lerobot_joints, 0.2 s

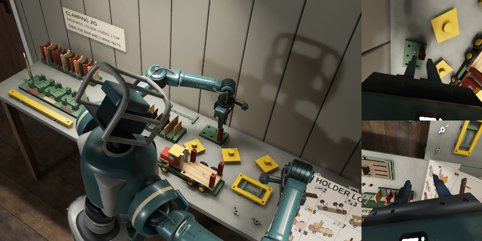R joints 118 76 -94 104 -77 110 -106, 389 -401 1043, 1 0 -100, 69 72 1, 56. L joints 99 19 -101 64 -78 86 -21, 575 113 921, 0 -1 -100, -91 -41 0, 26. Torso joints 323. Base. Camera -234 -693 1983, 43 59 -68, 83 -55 4
{"right_j1.pos": 118.1, "right_j2.pos": 75.8, "right_j3.pos": -94.3, "right_j4.pos": 103.8, "right_j5.pos": -77.4, "right_j6.pos": 109.9, "right_j7.pos": -106.1, "right_grip.pos": 51, "left_j1.pos": 99.3, "left_j2.pos": 18.7, "left_j3.pos": -101.1, "left_j4.pos": 64.3, "left_j5.pos": -78.4, "left_j6.pos": 86.3, "left_j7.pos": -21.2, "left_grip.pos": 24, "t1.pos": 323.0, "forward.pos": 0.0, "left.pos": 0.0, "turn_left.pos": 0.0}

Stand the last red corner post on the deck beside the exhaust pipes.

{"right_j1.pos": 118.1, "right_j2.pos": 75.7, "right_j3.pos": -94.3, "right_j4.pos": 103.7, "right_j5.pos": -77.4, "right_j6.pos": 109.9, "right_j7.pos": -106.1, "right_grip.pos": 51, "left_j1.pos": 99.2, "left_j2.pos": 18.9, "left_j3.pos": -101.2, "left_j4.pos": 64.8, "left_j5.pos": -78.6, "left_j6.pos": 86.0, "left_j7.pos": -20.8, "left_grip.pos": 24, "t1.pos": 323.0, "forward.pos": 0.0, "left.pos": 0.1, "turn_left.pos": 0.0}
